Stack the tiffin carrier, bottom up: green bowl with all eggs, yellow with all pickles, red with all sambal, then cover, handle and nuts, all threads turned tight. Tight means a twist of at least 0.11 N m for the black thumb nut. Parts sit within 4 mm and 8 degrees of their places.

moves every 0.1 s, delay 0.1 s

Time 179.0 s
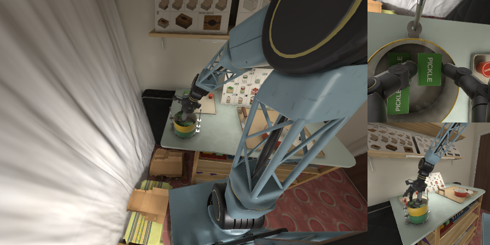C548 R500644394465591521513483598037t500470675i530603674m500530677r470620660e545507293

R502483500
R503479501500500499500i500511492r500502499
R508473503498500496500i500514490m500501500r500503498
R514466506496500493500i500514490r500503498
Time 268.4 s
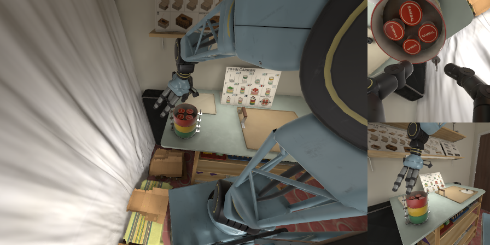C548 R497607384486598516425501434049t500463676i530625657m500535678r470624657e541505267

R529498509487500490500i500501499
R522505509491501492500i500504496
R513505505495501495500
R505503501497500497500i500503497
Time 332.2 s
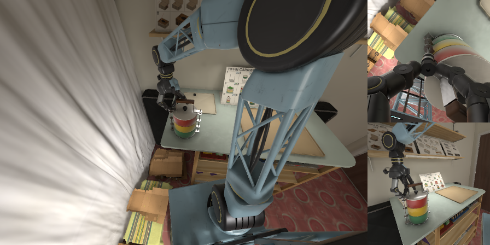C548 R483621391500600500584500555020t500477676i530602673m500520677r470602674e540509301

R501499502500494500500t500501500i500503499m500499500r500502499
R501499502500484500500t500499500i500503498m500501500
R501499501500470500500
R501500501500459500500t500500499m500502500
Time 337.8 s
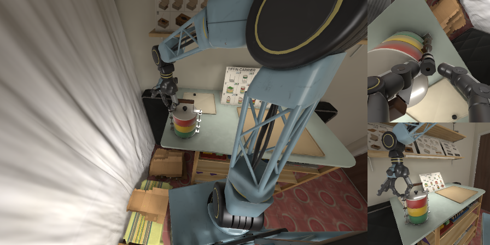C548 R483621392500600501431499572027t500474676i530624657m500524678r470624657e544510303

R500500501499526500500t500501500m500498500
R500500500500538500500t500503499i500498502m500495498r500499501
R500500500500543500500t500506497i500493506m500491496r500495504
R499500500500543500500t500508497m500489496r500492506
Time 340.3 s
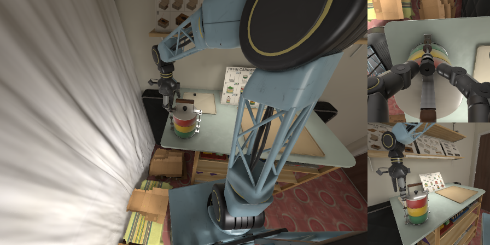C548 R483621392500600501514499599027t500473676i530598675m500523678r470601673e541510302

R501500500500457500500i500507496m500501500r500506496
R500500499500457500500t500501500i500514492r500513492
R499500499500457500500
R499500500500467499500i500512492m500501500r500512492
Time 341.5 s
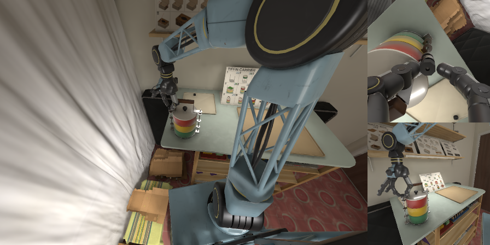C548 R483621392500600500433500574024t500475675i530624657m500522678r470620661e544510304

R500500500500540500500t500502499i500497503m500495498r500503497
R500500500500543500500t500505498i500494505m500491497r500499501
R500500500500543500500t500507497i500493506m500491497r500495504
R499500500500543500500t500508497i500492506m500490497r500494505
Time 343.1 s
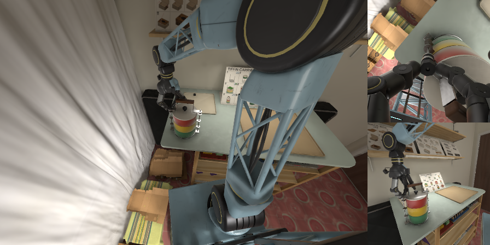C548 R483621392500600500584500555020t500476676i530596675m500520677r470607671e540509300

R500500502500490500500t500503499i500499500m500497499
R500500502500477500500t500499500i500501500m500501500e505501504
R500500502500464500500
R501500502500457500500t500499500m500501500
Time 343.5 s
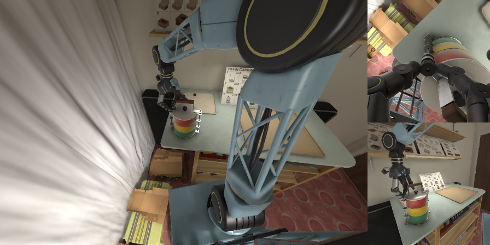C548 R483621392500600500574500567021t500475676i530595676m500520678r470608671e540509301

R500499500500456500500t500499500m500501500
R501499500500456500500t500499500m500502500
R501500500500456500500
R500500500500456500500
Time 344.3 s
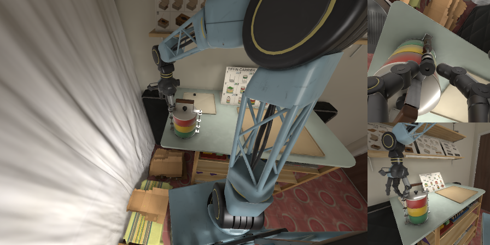C548 R482621392500600500459500591027t500473676i530599675m500523678r470609670e543510303

R499500499500477500500i500511493r500507495
Ri500509493r500506495
Ri500508494r500506495
R501500500
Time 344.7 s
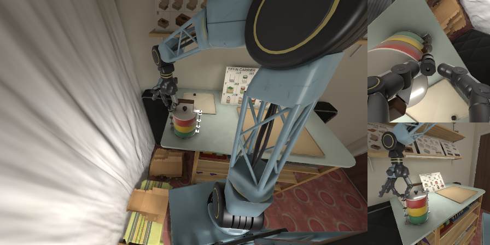C548 R482621392500600500430500571027t500473676i530617663m500524678r470616664e544510303

R501500500500502500500t500502500i500506495m500499501r500509492
R500500501500506499500t500505500m500496501
R500500501500513499500t500505500m500496500
R500500500500527500500t500501500m500499500r500504496
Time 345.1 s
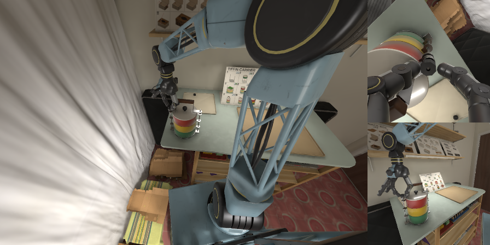C548 R482621392501600500434500575024t500475676i530624658m500522678r470621660e543510304

R500500500500539500500t500503499i500499501m500496498r500502498
R499500500500544500500t500506497i500495504m500491496r500498501
R499500501500544500500t500508497i500491508m500489496r500495504
R500499500501543500500m500491497r500493505e499500498
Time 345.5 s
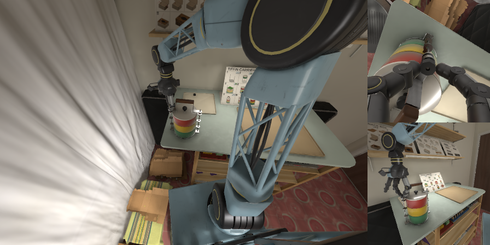C548 R483621392501600500475501597022t500475676i530623659m500520677r470619662e542510303

R499499500501543500500i500492506r500495504
R499499500501543500500i500492506r500497502
R499499501501543500500i500492505m500492497r500499500
R500499501501543500500i500493505
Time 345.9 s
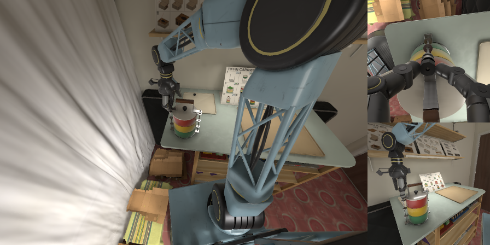C548 R483621392501600500536500593021t500476676i530613667m500520677r470609670e541510302

R500499501500543501500
R499499502500534501500i500495503r500504498
R499499502500518500500i500500499
hold
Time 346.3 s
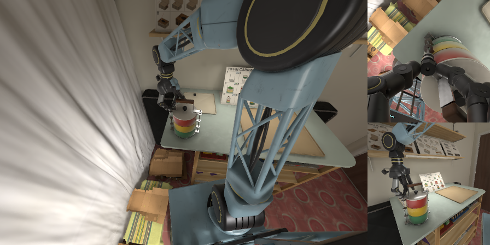C548 R483621392500600499581500559021t500476676i530606672m500520677r470603673e540510301

Ri500498501
Ri500493504r500499500
R500499502501497500500t500504499i500496502m500496499r500499500
R500499502501494500500t500501500i500502498m500499500
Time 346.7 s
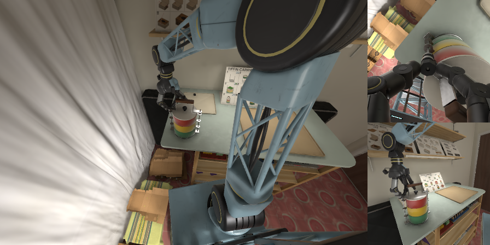C548 R483621392501600499584500555021t500476676i530602674m500520677r470606671e540510301

R500499502501484501500t500499500i500505497m500501500r500501500
R500499502501470501500r500500501
R500499501501460500500t500499500m500501500r500500501
R500500501500456499500t500499500m500502500
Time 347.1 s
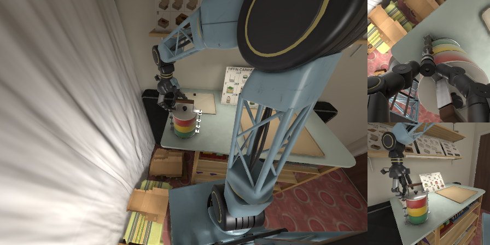C548 R483621392500600501569500573023t500474676i530605671m500520677r470608670e540509301

R501500500500456499500t500499499
R501500500500457500500
R501499500500457500500r500501499
R500500500500457500500e506501505
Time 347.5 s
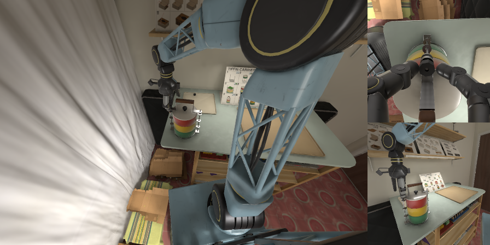C548 R483621392500600501505499600026t500473676i530606671m500522677r470606672e542510302

R500500500500457499500i500509494m500501500r500505496
R500500499500457499500i500511493m500502500r500508495
R498500499500457500500t500501500
R499500500500469500500i500508494r500515489
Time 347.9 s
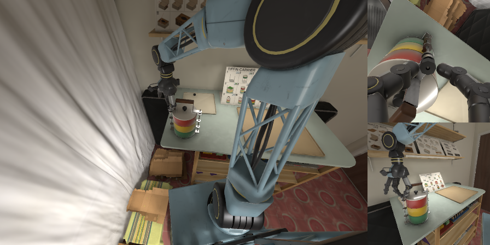C548 R482621392500600501452499588027t500473675i530612667m500523677r470605672e543510303

R501500501500486500500i500507494r500509493
Ri500506494
Rt500500501r500511491
Ri500503497m500501501
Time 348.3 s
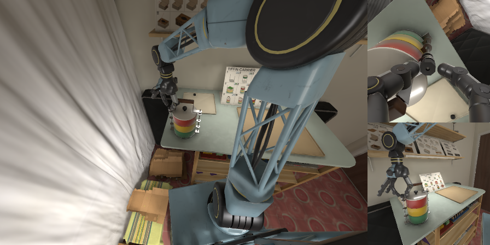C548 R482621392500600501429499571028t500473675i530622659m500524678r470613667e544510303

R500500500499503499500t500503500m500497500
R500500500498508499500t500505500i500502499m500496500
R500501500499520500500t500505500m500495500
R500500500500533500500t500501500m500499500
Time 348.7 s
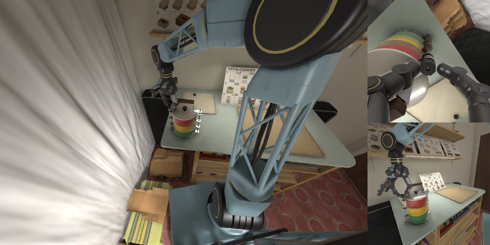C548 R482621392501600500433501574024t500475676i530625657m500523678r470624658e544510304

R499500499500541500500t500503499i500497503m500496499r500499501
R499501500500543500500t500506498i500494505m500491497r500495504
R500500500500543500500t500508497i500492507m500490496r500491508
R499500500501543500500i500492506
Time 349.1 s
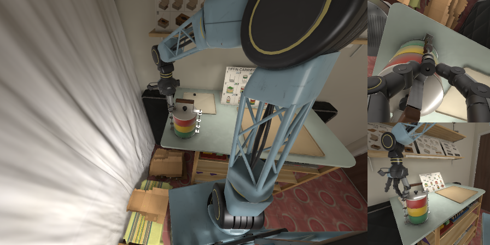C548 R482621392501600499488501599021t500476676i530621660m500520678r470621660e542510303

R499500500501543500500t500509497i500492506m500490496r500492506
R499499500500543500500i500492506m500490497r500492506
R500499501500543500500i500492505r500492505
R500500501500543500500i500492505r500492505
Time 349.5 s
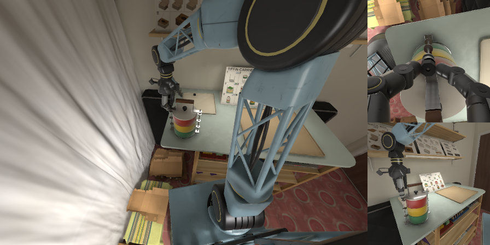C548 R483621392500600499542500591020t500477676i530613666m500520677r470613667e541510302

R500499501501541500500i500493504r500495503
R500500501501527500500i500492504r500494503
R500500501501511500500
R500499502500502500500i500494503r500495503
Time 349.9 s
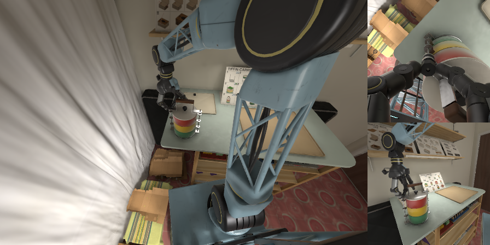C548 R483621392500600500583500556020t500477676i530604672m500520678r470605672e539510301

Ri500494503r500495503
hold
Rt500507498i500497501m500492497r500498501
R500500502501496500500t500502499i500501499m500497499r500501499
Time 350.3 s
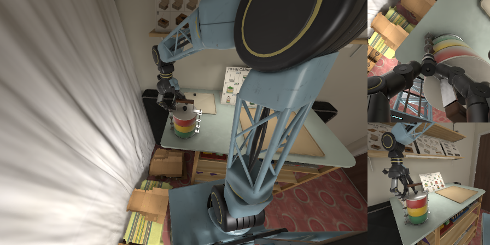C548 R483621392500600499584500554020t500477676i530596676m500520678r470599675e539510301

R501499502501491500500t500499500i500503498m500501500r500503498
R501499502501478500500
R501500501500464500500t500499500m500501500e506500503
R501500500500457500500i500501500m500502500
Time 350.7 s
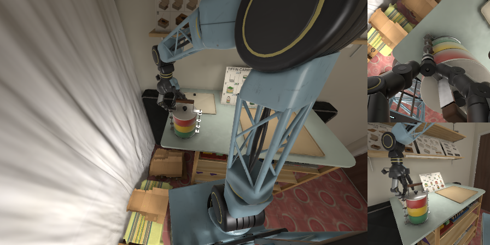C548 R483621392500600500575500566023t500475676i530598675m500520678r470600674e540510301

R501500500500456500500t500499500m500503500
R500500500500456500500t500499499m500502500
R500500500500456500500
R500499501500457500500
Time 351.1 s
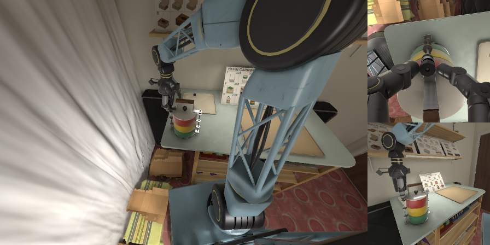C548 R483622392500600500514500599027t500473676i530599674m500523678r470601674e542510302

R500499500500457500500
R500500500500457499500i500506497m500501500r500506497
R499501499500457499500i500513493r500512493
R499500499499461500500r500510494
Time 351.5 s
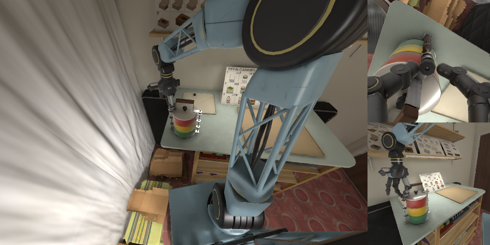C548 R483621392500600501460499592027t500473675i530600674m500523678r470602673e543510303

R500500500499476500500i500512492m500501500r500511492
R501500500500491500500i500511492r500511492
R500500500i500511491r500510492
Ri500507494
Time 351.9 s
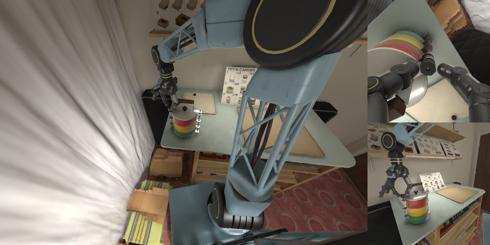C548 R482621392500600500429500571028t500473675i530618663m500524678r470619662e544510303

R501500501500502500500i500506495m500499500r500504496
R500500500500505500500t500504500m500496500
R500500500500512500500
R500500500500525500500m500496500
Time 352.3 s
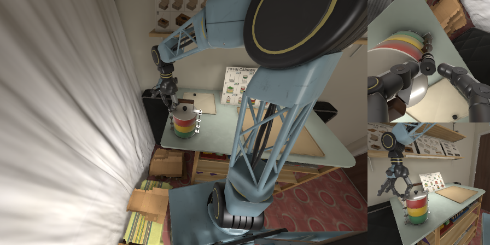C548 R482621392500600500432500573027t500473675i530625657m500523678r470620661e544510304

R500500500500537500500t500499500m500499500
R499500500500542501500t500502499i500498502m500495498r500503497
R499500500500543501500t500505498i500494505m500491496r500499501
R501500500500543500500t500508498i500491507m500490497r500495504
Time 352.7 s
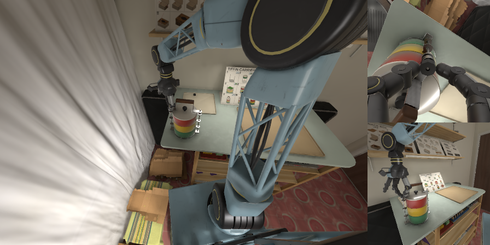C548 R482621392500600500471500596024t500474676i530625657m500521678r470620661e542510303

R500499500500543500500i500492506r500493505e499500500
R500499500500543500500i500492506r500492506
R501500500500543500500t500507498i500492505m500491497r500492505
R500500500500543500500t500508498i500492505r500492505
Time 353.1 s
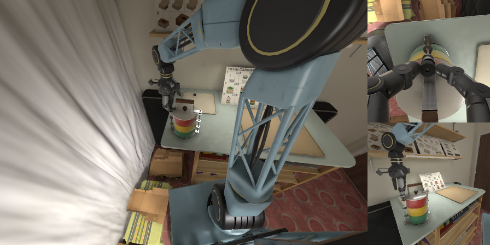C548 R482622392500600500540500591020t500475675i530614666m500518677r470612667e541510302

R500500500500543500500i500492505
R500500500500537500500i500492505r500493504
R500500500500521500500i500492505r500494503
Ri500491504r500495503
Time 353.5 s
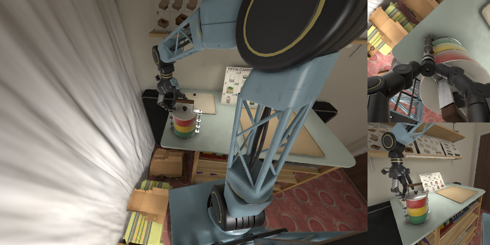C548 R483622392500600500580500559020t500476675i530605671m500519677r470605672e540510301

Rt500506498i500493503m500492498r500496502
Rt500504499m500496499r500497501
R500500501500498500500t500502499i500501500m500498499r500499500
R501500500500495500500t500501500i500502499m500499500r500502499
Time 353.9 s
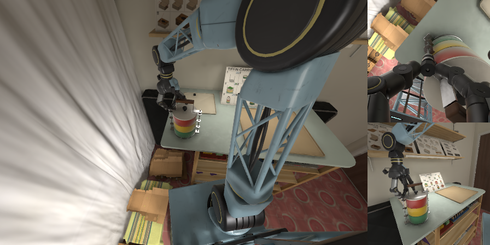C548 R483622392500600500584500555020t500476676i530596675m500519678r470598675e540510301

R501500500501487500500t500499500i500502499m500500499
R501500500501473500500
R500500500500461499500t500499500m500501500
R500500500499457499500m500501500
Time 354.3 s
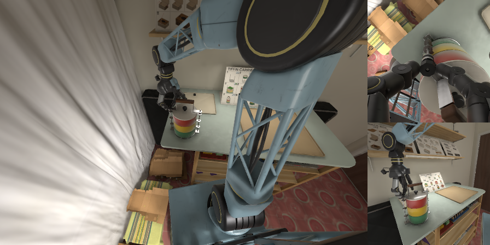C548 R483621392500600501571499570023t500474676i530598674m500520677r470600674e540509301

R500500500499456500500t500499499m500502500
R500500500500456500500
R500500500500457500500
R500500500500457500500i500512494m500502500r500511493
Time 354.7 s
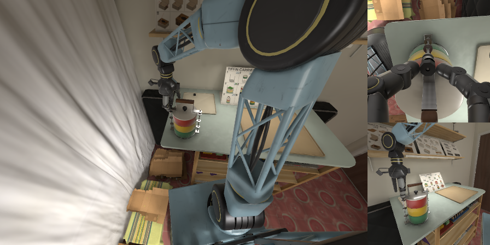C548 R483622392500600500515500599025t500473675i530598674m500522677r470600674e541510302

R500499500500457500500t500500501i500516491m500502501r500516490e507501504
R500500500500457500500i500516490m500502501r500516489
R500500500499457500500i500514490r500514490
R500500500499466500500i500511491r500509492
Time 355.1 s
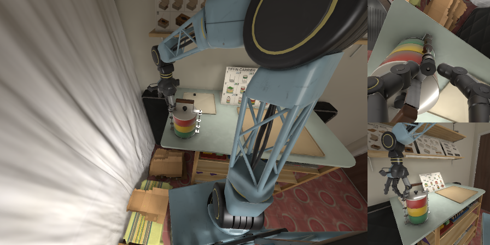C548 R482621392500600501448500585028t500473676i530614665m500524678r470616664e544510304

R500500500500483500500r500506495
Ri500503497r500502498
Ri500503497
Ri500503497r500505496
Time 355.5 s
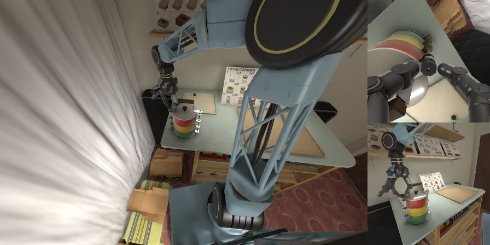C548 R482621392500600500429500571028t500473676i530620661m500524678r470621661e544510304

R500500500500502500500t500504500i500505496m500496500r500503497
R500500500500506500500t500505500m500495500
R499500501500517500500t500505500m500495500r500501499
R500500501500531500500t500502499i500503497m500497499r500500501
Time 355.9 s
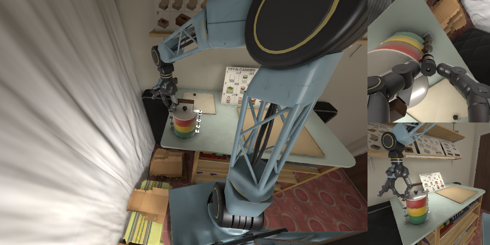C548 R482622392500600500432500574023t500475676i530621660m500522678r470624658e544510304

R500500500500540500500t500505498i500499500m500493497r500495504
R500500500500543500500t500508497i500495504m500490496r500493506
R500500500500543500500i500493506r500490508
R499500500500543500500t500509497i500494505m500490496r500494505
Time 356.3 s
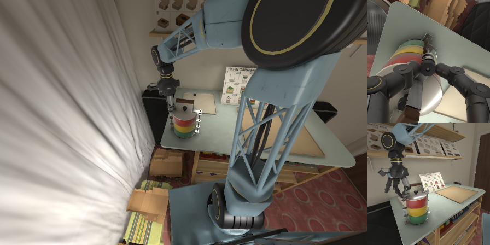C548 R483622392500600500478500597020t500476676i530618663m500519677r470618663e542510303

R500499500500543500500i500495504m500490497r500495503
R500499501501543500500i500495503r500497502
R499499501501543500500i500497502r500497502
R500499501500543500500i500498501r500494503
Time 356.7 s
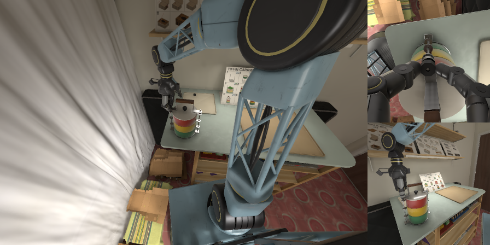C548 R483622392501600500539500592019t500476676i530610669m500519677r470609669e541510302

R500500501500542500500i500495503r500496502
R500500501501530500500i500496502r500497502
R500499501501514500500i500496502r500495503
Ri500496502
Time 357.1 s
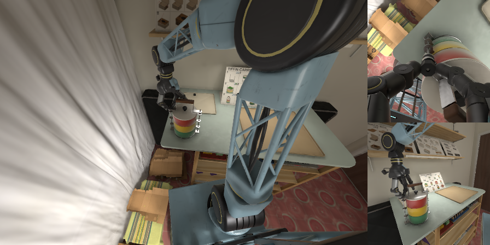C548 R483622392501600500583500556019t500477676i530605672m500519678r470605672e539510301

Ri500495502r500498501
Rt500507498i500496502m500491497r500499500
R500499501500497500500t500503499i500500501m500496499r500501500
R500499502500493501500t500499500i500504498m500501500
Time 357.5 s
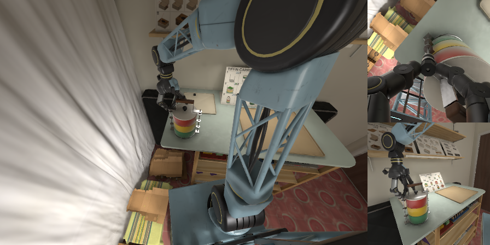C548 R483622392501600500584500555020t500476676i530600674m500519678r470600674e539510301

R500499502500481501500
R500499501500467500500t500499500i500501499r500499500
R501500501500458500500m500501500
R501500500500456500500t500499500m500502500
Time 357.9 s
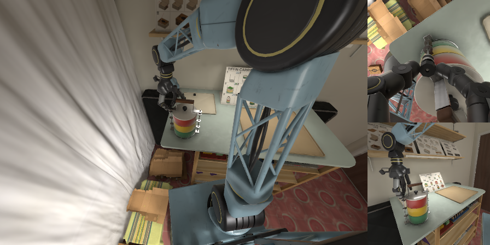C548 R482621392500600500561500579023t500474676i530603673m500521678r470601675e540510301

R501500500500456500500t500498500m500503500e507501503
R500500500500456500500m500502500
R500500500500457500500t500499499
R499500500500457500500
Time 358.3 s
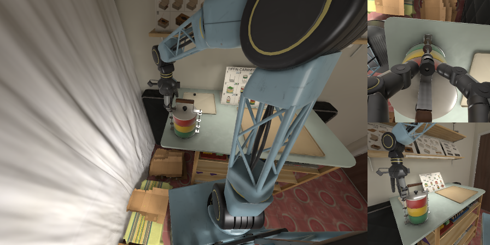C548 R482621392500600500494500600028t500472676i530603673m500523678r470601674e542510303

R500500500500457500500t500501500i500507496m500501500r500508495
R500500500500457500500i500514491r500515490
R500500499500458500500i500513491r500515490
R500500499500472500500i500509493m500501500r500512491
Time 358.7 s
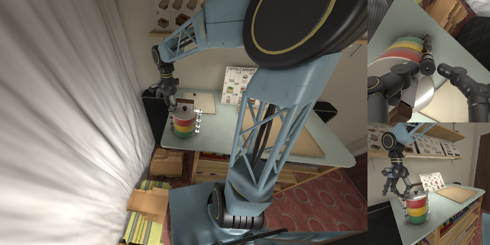C548 R482621392500600500437500577028t500473676i530615665m500524678r470613666e544510303

Ri500505496r500509493
Rr500507494
R500499500500500500500
Ri500505496
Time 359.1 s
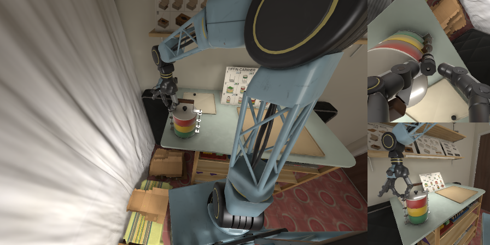C548 R482621392500600500430500571028t500473676i530619662m500525678r470622659e544510304

Ri500504496
R500500500500501500500t500502500i500505496m500498500r500502499
R500501501500504500500t500505500m500495500
R500501501499510500500t500505500
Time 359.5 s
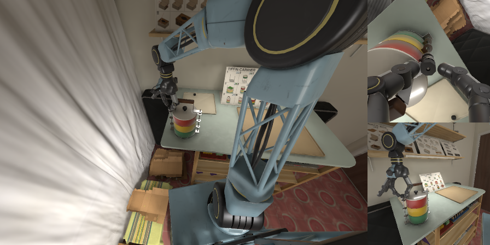C548 R482621392500600500430500571027t500474676i530622659m500524678r470624657e544510303

R500501501499522500500t500501499m500499499
R500501501500535500500t500503498i500498502m500496498r500497502
R499501500500542500500t500506497i500493506m500492496r500493506
R499500500500544500500t500508498m500490497r500493506
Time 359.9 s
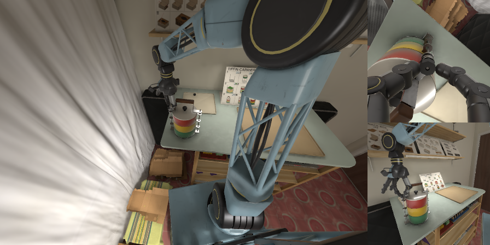C548 R483622393500600500461500592022t500475676i530624658m500520677r470623658e543510304

R498500500500543500500t500508498i500492506r500492506
R498500500501543500500i500492506r500492506
R498500500501543500500i500492506r500492506
R498500500500544500500i500492505m500492497r500492505
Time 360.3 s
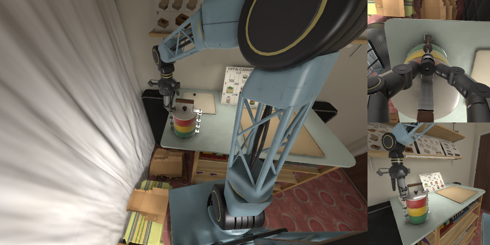C548 R483622392500600500522500598021t500475676i530614666m500519677r470614666e541510303

R498500501500544500500i500492505r500492505
R498500501500544500500i500492505r500492505
R498500501501539500500i500492505r500492505
R499500502501524500500
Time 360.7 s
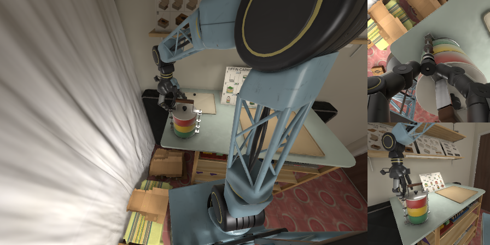C548 R483622392500600499575501566021t500476676i530604672m500520677r470604672e540510302

R500500502500509500500
hold
hold
hold
